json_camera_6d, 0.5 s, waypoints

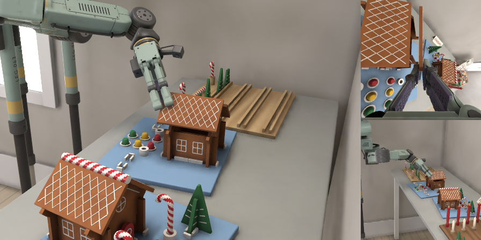R -39 -39 917, 27 83 -49, -16 -46 -87, 7. Base. Camera 474, 3 -91 -40
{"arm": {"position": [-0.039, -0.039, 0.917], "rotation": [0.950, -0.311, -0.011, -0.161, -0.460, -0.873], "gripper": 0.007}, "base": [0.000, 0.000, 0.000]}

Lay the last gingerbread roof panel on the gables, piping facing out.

{"arm": {"position": [-0.039, -0.035, 0.918], "rotation": [0.950, -0.311, -0.014, -0.163, -0.458, -0.874], "gripper": 0.007}, "base": [0.000, 0.000, 0.000]}
